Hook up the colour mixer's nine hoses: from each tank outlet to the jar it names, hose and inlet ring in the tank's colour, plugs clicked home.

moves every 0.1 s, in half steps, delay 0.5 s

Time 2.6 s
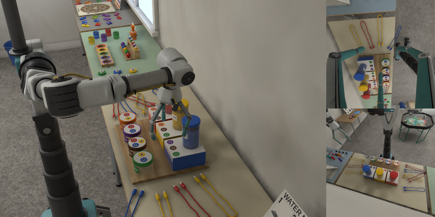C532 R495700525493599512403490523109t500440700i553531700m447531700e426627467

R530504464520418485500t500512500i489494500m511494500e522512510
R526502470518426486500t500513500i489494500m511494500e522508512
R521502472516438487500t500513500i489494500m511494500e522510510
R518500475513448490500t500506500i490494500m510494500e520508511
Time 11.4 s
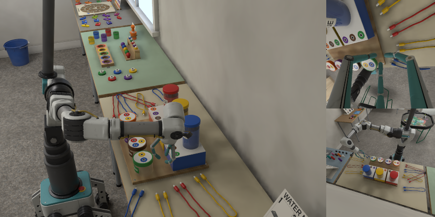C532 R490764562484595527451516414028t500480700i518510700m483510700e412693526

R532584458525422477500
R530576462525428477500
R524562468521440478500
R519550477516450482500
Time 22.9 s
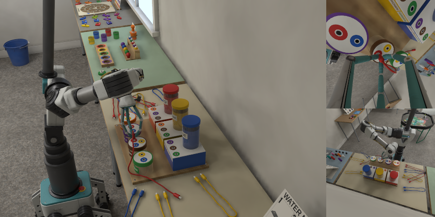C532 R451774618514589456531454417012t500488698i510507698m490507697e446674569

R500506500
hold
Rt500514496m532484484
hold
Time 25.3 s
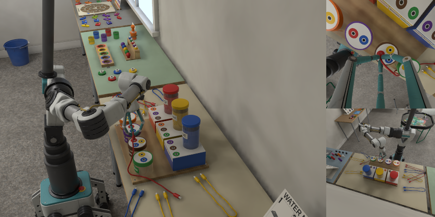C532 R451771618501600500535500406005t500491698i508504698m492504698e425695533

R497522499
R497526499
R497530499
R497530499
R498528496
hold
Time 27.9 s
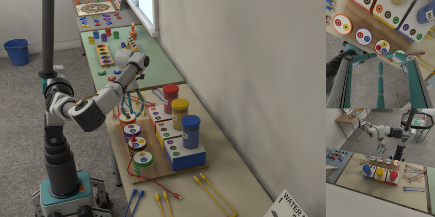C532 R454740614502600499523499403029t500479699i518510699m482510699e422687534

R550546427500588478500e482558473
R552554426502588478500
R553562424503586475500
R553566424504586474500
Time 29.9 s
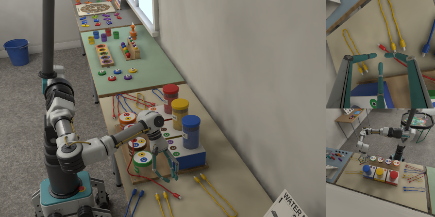C532 R499788554533590473428543554028t500479699i518510699m482510699e404722519

hold
hold
R493510483e487512495
R491522469
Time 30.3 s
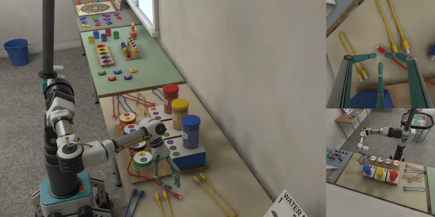C532 R500795551534590472430544557028t500479699i518510699m482510699e403723519

R491532469
R496532480
R498526494
R499518498
R500510500
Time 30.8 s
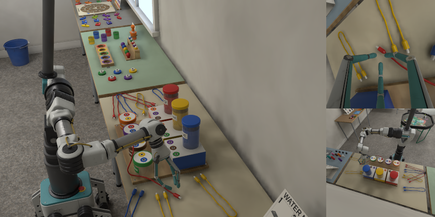C532 R500795551534590472430544557028t500479699i518510699m482510699e403723519

R501506497
R505504496i504504502
R506504493t500502500i502503502m501499500
R508504492496500495500t500504499i497499500m505497499
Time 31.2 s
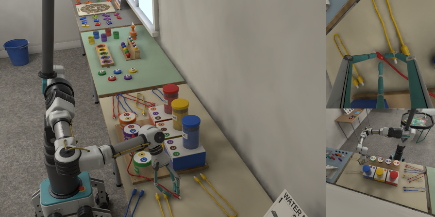C532 R500801547534590472430544557028t500479699i517510699m482510699e400726518

R505506491492500490500t500507498i492496498m509495497
R502506495490500487500
R499504498488500486500
R499504498487500484500m503498499
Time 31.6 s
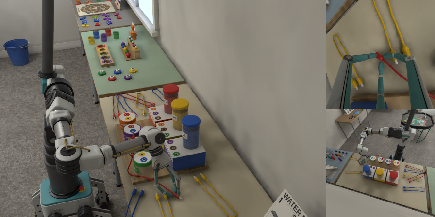C532 R500802546534590472430544557026t500479699i515508698m482510699e401726518

R499502498488500486500t500504499i494496497m505496498
Rt500507499i491494497m508495498
R500500500496500495500t500509498i491494496m509495497
R498500501t500510498i490494497m510495497
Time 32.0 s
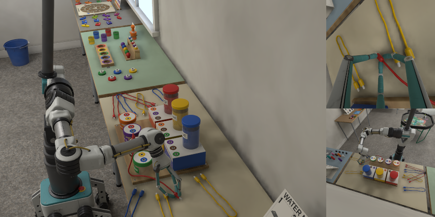C532 R502802545538587469432549555017t500482698i512507698m488507698e401726518

Rt500510497i488493496m511493496
Rt500511497i487493495m512492495
hold
hold
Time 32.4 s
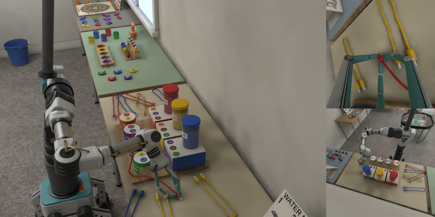C532 R503802544545582463437558551016t500483698i511506698m488506697e400727518

R498478501t500514495i483490492m517491493
R497452503t500515495i482489492m518490493
R497416508t500516494i480488491m519489491
R495388513t500516494i479488490m520488490
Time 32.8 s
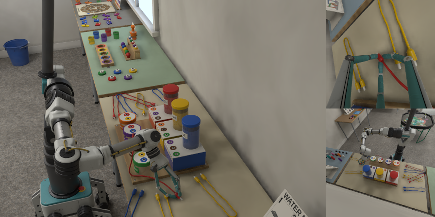C532 R503802544546581462437559551014t500484698i511506698m489506698e400727518

R494368522500498500500t500517494i478487490m522488490
R492358532498496501500t500518494i477486489m523487490
R490354543495488504500t500519493i475485488m524486489
R488356555489476511500t500520492i474485487m525485488
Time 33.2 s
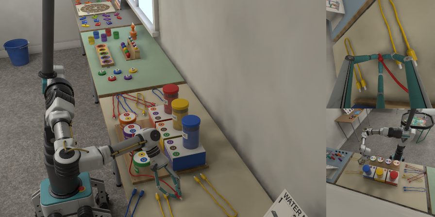C532 R503800544546581462437559551013t500485698i510506698m489506698e399728518

R486364566484458518500t500521492i473484486m526485487
R484376576478442524500i471483485m527484486
R481398579472428527500
R481418579468422528500
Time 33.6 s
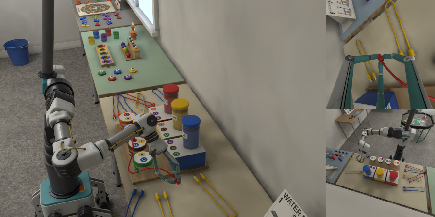C532 R502780547546581463437559550012t500486697i510506698m490506697e400727518

R483438579468418526500e524452516
R485450578468416526500e525458518
R483462579467416525500
R482468581467416525500
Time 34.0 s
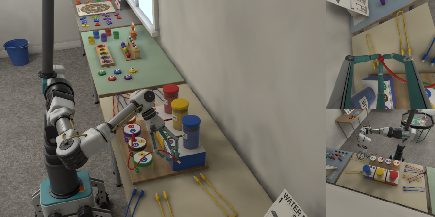C532 R500757558547582466423556530012t500486697i510506698m490506697e406716520

R481474584467416520500
R482478586467414520500
R482484586466414518500
R482488588466414516500e524468522
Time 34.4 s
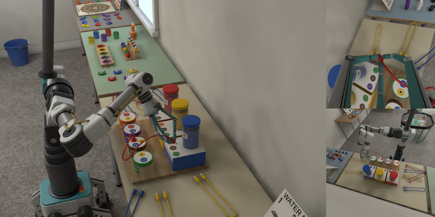C532 R498745571548584473412544481012t500486697i510506698m490506697e411705523

R481492590467414514500
R481494590466414512500
R479496591467414509500
R479496591467414509500
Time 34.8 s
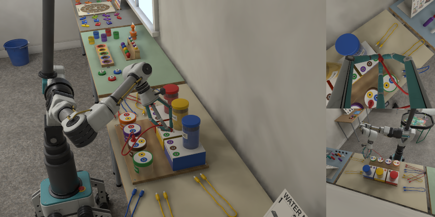C532 R495740586548585480430524433012t500486697i510506698m490506697e415696527

R481500590466414508500
R481502590466414506500e528474532
R482504588465414504500i471484485m528485486e528478530
R482506586466412501500e526482532
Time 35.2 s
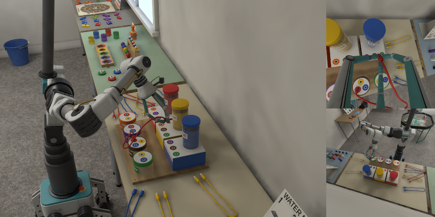C532 R492739601549586487471502404012t500486697i510506698m490506697e419689532

R481508584465412499500e526484532
R483510583464412498500e526484532
R482514581464414496500e528486532
R483516579465414495500e526490532
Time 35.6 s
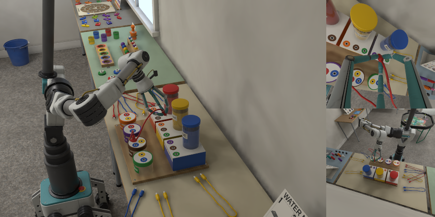C532 R489739617550587494522481404012t500486697i510506698m490506697e424681538

R482522577465414493500t500523491i471483485m529483486e528494532
R482526577464414491500e530494535
R483538583465414489500e536496546
R481552590467418488500e543496556
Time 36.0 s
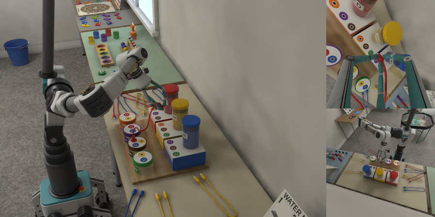C532 R487741632550586502565463434012t500486697i510506698m490506697e429677545

R482572588474436489500e549498566
R485582578482456492500e551502570
R486582556e545512557
R489574537
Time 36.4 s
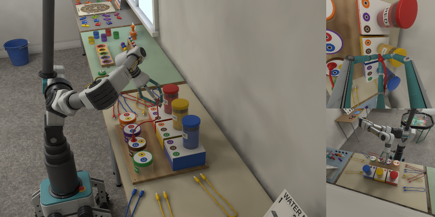C532 R484745646551586509586451483012t500487697i510506698m490506697e434674552

R492556518
R495540509
R497522503
R498512501
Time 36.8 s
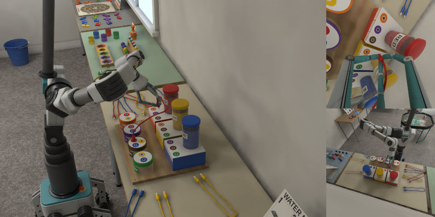C532 R482756661551585515581447526012t500487697i510506698m490506697e442672564

hold
hold
hold
hold
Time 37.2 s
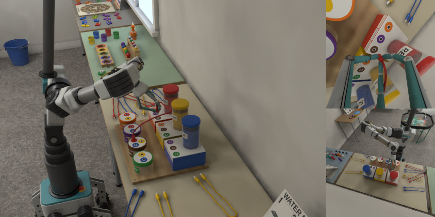C532 R480766665551585516579447530012t500487697i510506698m490506697e447674571

R499500503497500508500
R502502504495500515500
R503504503493500520500
R503506503495498519500
R499506503495498515500
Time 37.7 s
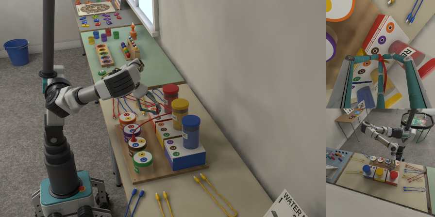C532 R480769666551585516579447529012t500487697i510506698m490506697e448674572

R499508503
R497510503499500503500
R496512502
R496510502
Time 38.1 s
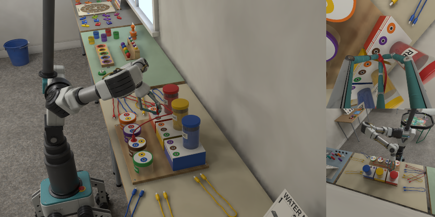C532 R481770666544589514583454531012t500487697i510506698m490506697e448675572

R498510501
R498510501
R498512501
R496512500
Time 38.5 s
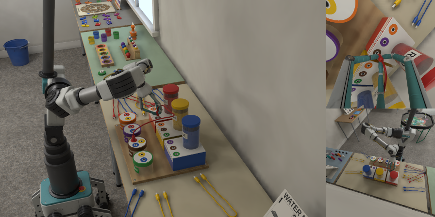C532 R481772666539591513585459532012t500487697i510506698m490506697e449676573

R497514499
R497516499e506516493
R497516499e507518495
hold
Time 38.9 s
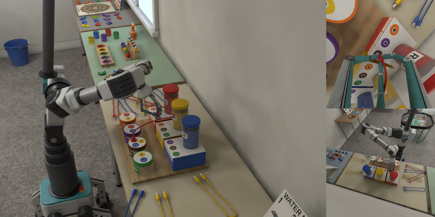C532 R481774666539591513585459532012t500487697i510506698m490507697e450677573

R497510499
hold
hold
R498504501t500519493i474483487m525483487
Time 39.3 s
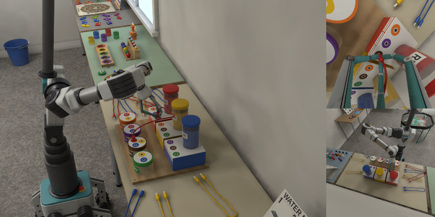C532 R481775666539591513585458532012t500488697i510507698m490507697e450677573

R498496501499500503500t500509498i486490494m513490495
R503488503493500520500t500497502i501499501m498499501
R508480503486500538500t500493503i507502502m493502502
R511474506482500555500t500494502i508503502m493503502
R510470509481500558500t500497501i505502501m496502501e532528545
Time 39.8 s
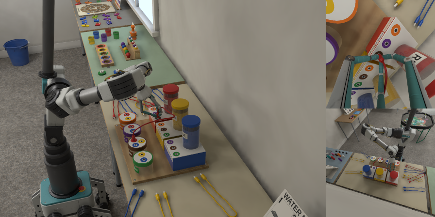C532 R481775666540591513585458532012t500488696i510508698m490508697e451678573

R506474508485500547500t500501500i501500500m499501500e529528538
R503482507491498530500t500503500i497499500m503499500e520520526
Rt500505500i495498500m505498500
R498496501498500505500i495498500
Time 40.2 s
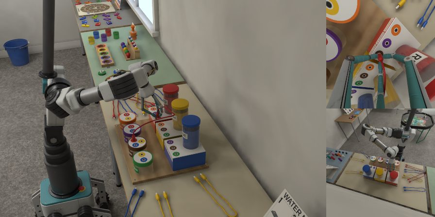C532 R481774665527596508590472533020t500483699i514508699m486508699e451678574

Rt500506499i493496498m507496498
Rt500502500i498499500m502499500
Rt500501500i499499500m501499500
Rt500506498i493495497m508495497
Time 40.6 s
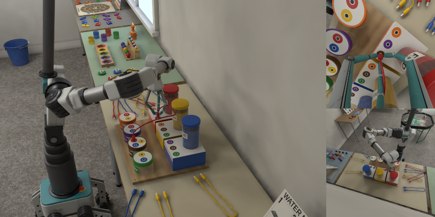C532 R481771666501600500594499535022t500483700i515509700m485508699e456682581

Rt500507498i491494497m509495497
Rt500506498i492496497
hold
hold
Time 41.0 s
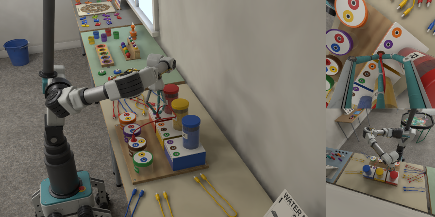C532 R480771666500600500594500535011t500488699i510506699m490506699e456682582

R498504501
R498510501
R499518498500498500500
R498526496
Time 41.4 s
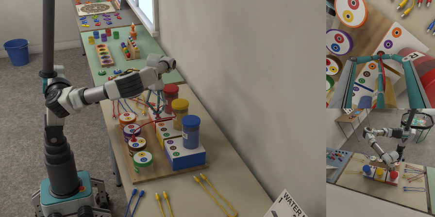C532 R480771666500600500594500535005t500491698i508504698m492505699e456682582

R500532494
R500536494
R500536494t500504499
R500532496
R500530494
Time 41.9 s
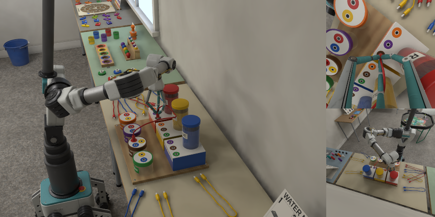C532 R481771666500600500594500535005t500491698i508504698m492505698e456682582

hold
hold
R498512496498502501500
R498496501
